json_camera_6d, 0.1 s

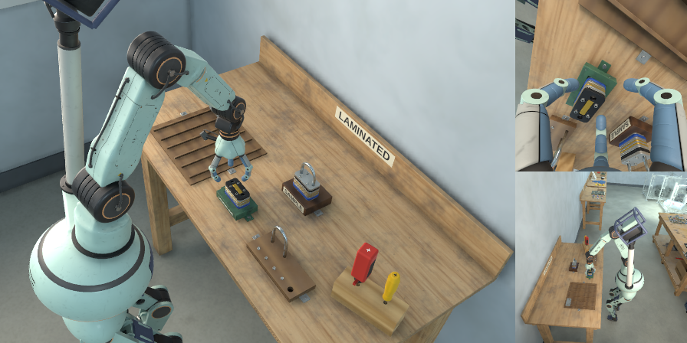R -83 4 1715, -1 74 67, 84 -36 41, 75, tips 0 -45 146, 39 23 146, -40 23 146. Base. Camera 1317, 5 -70 -71
{"arm": {"position": [-0.083, 0.004, 1.715], "rotation": [-0.546, -0.564, 0.620, 0.838, -0.358, 0.411], "gripper": 0.075, "thumb": [0.000, -0.045, 0.146], "index": [0.039, 0.023, 0.146], "middle": [-0.040, 0.023, 0.146]}, "base": [0.000, 0.000, 0.000]}

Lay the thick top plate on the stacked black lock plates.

{"arm": {"position": [-0.091, -0.030, 1.753], "rotation": [-0.546, -0.574, 0.610, 0.838, -0.361, 0.410], "gripper": 0.076, "thumb": [0.000, -0.046, 0.146], "index": [0.040, 0.023, 0.146], "middle": [-0.040, 0.023, 0.147]}, "base": [0.000, 0.000, 0.000]}
